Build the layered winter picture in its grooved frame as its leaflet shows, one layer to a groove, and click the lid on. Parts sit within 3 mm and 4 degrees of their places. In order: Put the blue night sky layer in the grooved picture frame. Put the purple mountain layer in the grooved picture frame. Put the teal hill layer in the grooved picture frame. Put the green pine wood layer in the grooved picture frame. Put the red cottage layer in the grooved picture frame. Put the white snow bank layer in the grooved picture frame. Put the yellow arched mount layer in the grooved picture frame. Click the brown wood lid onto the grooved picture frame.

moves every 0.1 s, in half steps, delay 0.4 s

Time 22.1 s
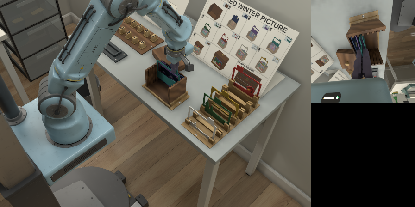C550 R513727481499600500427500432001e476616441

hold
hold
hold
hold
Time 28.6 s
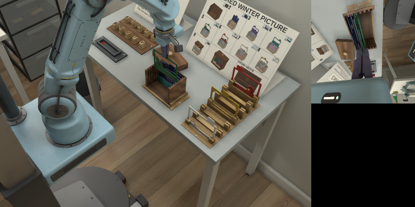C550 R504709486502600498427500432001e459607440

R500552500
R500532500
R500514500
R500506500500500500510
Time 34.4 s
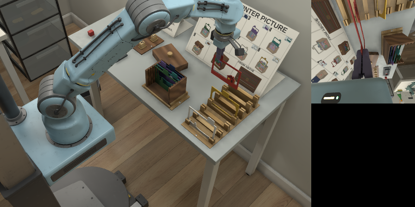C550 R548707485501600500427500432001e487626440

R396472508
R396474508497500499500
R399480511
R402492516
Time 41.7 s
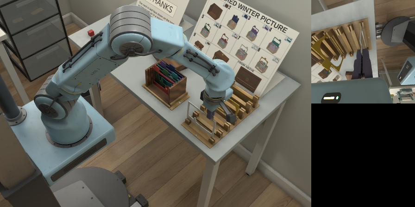C550 R540722428500600501427501432001e479619411

R439442572497500499500
R439456578
R437470587497500499500
R439484591e468486531
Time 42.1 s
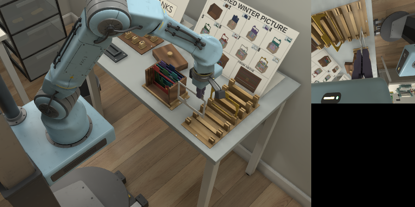C550 R529706441501600499427501432001e465609418

R444496589497500499500
R451504583
R459510570
R472512549500500500500
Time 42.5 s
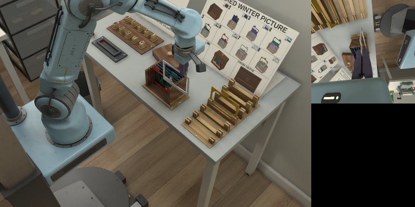C550 R515699459503600498427500432001e455604426

R486516528
R495516510
R500510500
R500504500
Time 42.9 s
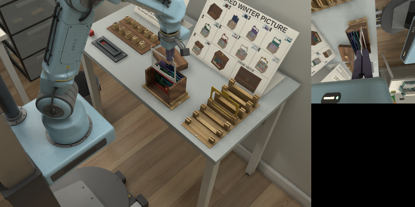C550 R506701474503600497427500432001e454603432

hold
R500500500
hold
R499508498
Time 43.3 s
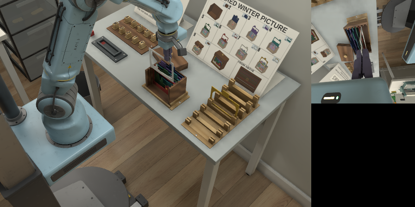C550 R506703475503600497427500432001e455604433

R499518498
R498520501
R497518503
R502522499503500503500
R506532494506500506500
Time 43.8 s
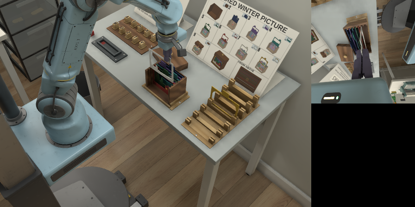C550 R506705475503600497427500432001e456605433

R506552494506500505500
R503572497503500501500
R500578500
R500570500
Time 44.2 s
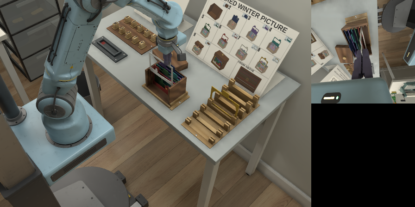C550 R506710475501600499427500432001e460606433

R500550500
R500532500
R499516498
R500506500500500500510
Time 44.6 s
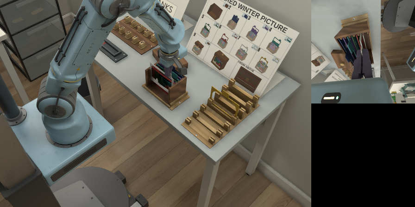C550 R506726474500600500427500432001e471612435

R500502500500500500509
hold
hold
hold
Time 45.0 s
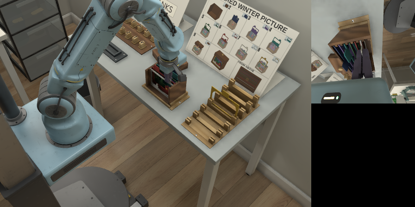C550 R506730474500600500427500432001e474614437

hold
hold
hold
R498486501
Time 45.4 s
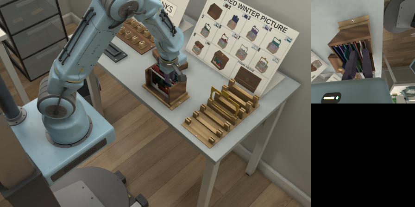C550 R506730474500600500427500432015e474615437

R501470497
R514462491
R534462483
R557458475
R574456468
R585462464
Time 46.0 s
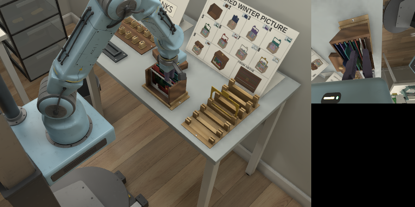C550 R506727474500600500427500432015e472613436

R591470463
R595480461
R595490461
R595506463
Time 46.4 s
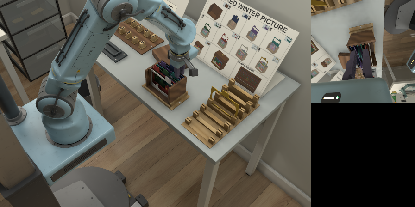C550 R520717468500600500427500432015e473613429

R593518464
R581532466
R564542471
R539546483
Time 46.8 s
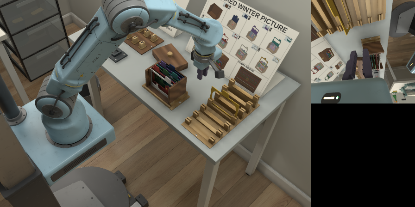C550 R538713461500600500427500432015e479618426

R517544495
R509534503
R509524508
hold
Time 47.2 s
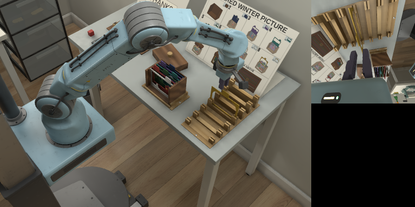C550 R557721453500600500427500432015e493631423

hold
R500500500
hold
R500500500500500500485
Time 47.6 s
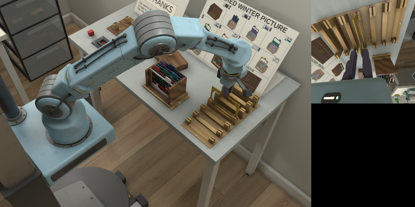C550 R559727454500600500427500432015e496634424

hold
hold
hold
hold
hold
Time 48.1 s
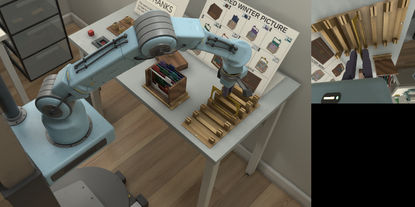C550 R559727454500600500427500432011e496634424

hold
hold
R500486500
R499468503
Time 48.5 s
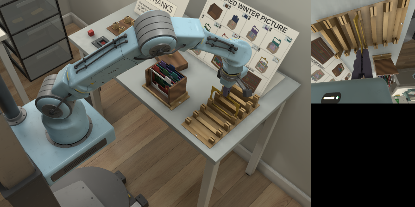C550 R559727454500600500427500432001e496634424

R489456506
R476454512
R455448523
R439440532
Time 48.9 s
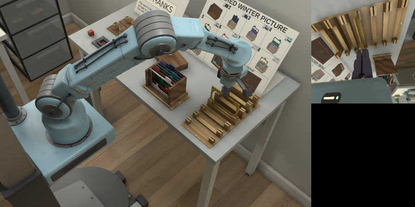C550 R559726454500600500427500432001e495634424

R427438536e441444506
R421440536e435446506
R417446535497500499500e430448512
R413450538
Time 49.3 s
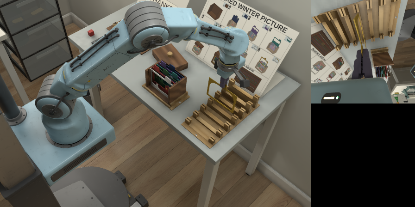C550 R554716457500600500427500432001e489626425

R413456536497500499500
R410464535
R405476539497500499500
R403488539497500499500
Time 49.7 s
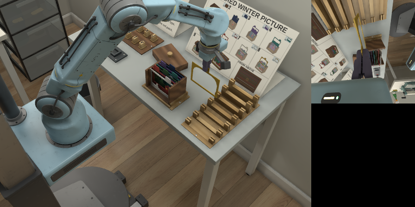C550 R537703464501600499427500432001e475614427

R408504535497500499500
R416516533
R439526526
R463532516
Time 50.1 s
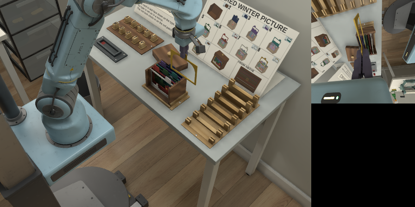C550 R514695473503600497427500432001e455604431

R483530507500500500500
R494522502
hold
hold
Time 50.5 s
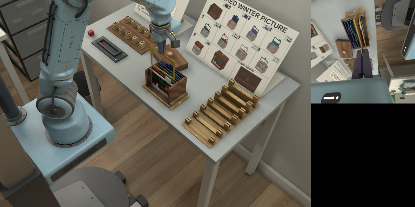C550 R499698479503600496427500432001e449602434

R500500500
hold
R500502500
R500510500
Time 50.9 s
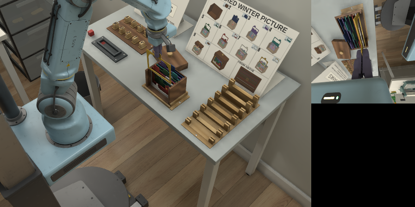C550 R497703480503600496427500432001e451603435

R500518500
R498520501
R499518503
R502520499503500503500
R506528494506500506500
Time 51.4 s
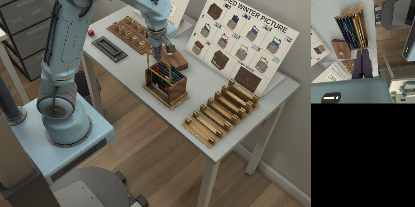C550 R497705480503600496427500432001e452603435

R506550494506500505500
R503570497505500503500
R500578500
R499572498
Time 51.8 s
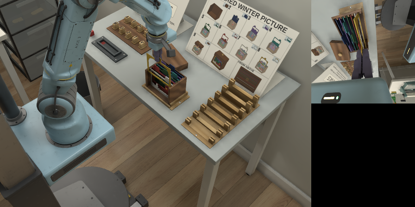C550 R497710479501600498427500432001e456605435

R498552501
R500530500
R500514500
R500508500500500500510
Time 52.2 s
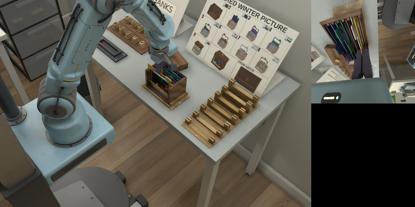C550 R498726479500600501427500432001e468611438

R500502500500500500509
hold
hold
hold
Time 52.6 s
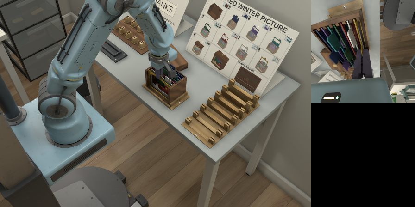C550 R498730479500600500427500432001e470613440

hold
R499486498
R498472501
R502470518
R507476542500500500523
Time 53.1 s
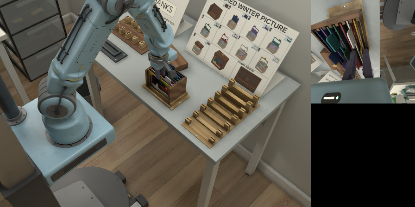C550 R498730479500600501427500432015e471613440

R514480569
R518486589
R520500603
R521514605
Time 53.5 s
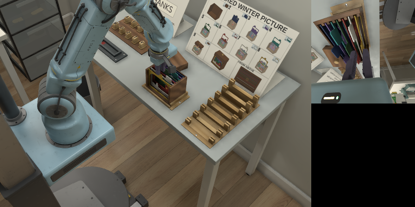C550 R498725482500600500427500432015e468611439

R520534596
R518554591
R517562585
R514562575
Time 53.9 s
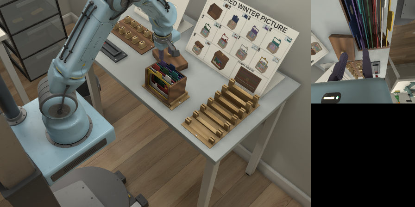C550 R502723501500600501427500432038e471615448

R509552560
R508540544
R503528524
R502520508
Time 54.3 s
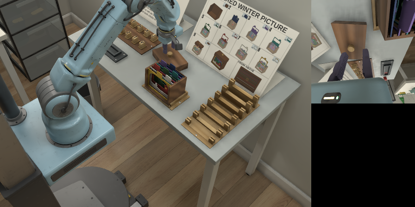C550 R506736522499600500427500432038e481631467

R500510500
hold
hold
hold
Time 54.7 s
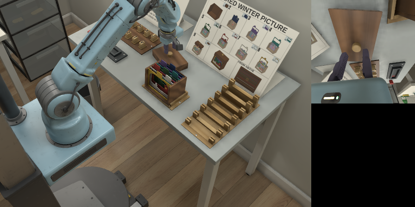C550 R506743529500600501427500432038e484637473

R502510499
R502520499498500501495
R503524501
R503522503500500500492
R503516503
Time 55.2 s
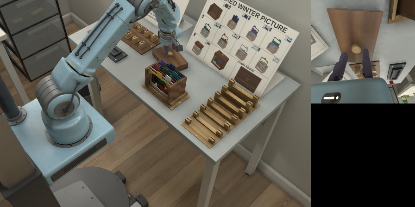C550 R506743528500600501426500432038e484637473

R504510505
R503504503
hold
R500500500500500500471
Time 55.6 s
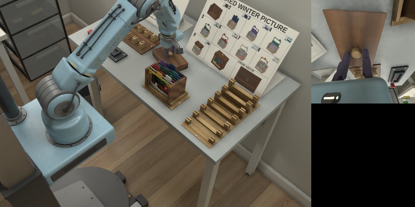C550 R507748529499600500427500432029e485640475

hold
hold
hold
hold
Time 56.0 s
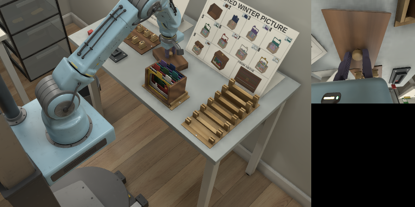C550 R508749529500600500426500432027e486641475

hold
hold
hold
R502486499
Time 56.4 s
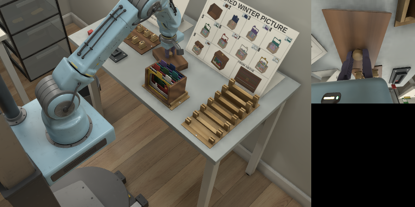C550 R508749529500600500426500432022e486641475

R503466497500498500500
R510440491500494500500
R517422482500492500500
R522410470500492500500
R521408460500492500500e488452441
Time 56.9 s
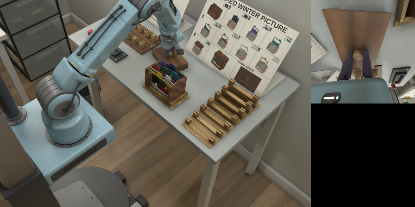C550 R508748529499600500427500432022e485641475

R515410449500490500500
R510416438500490500500
R498426429500490500500
R491436419500492500500
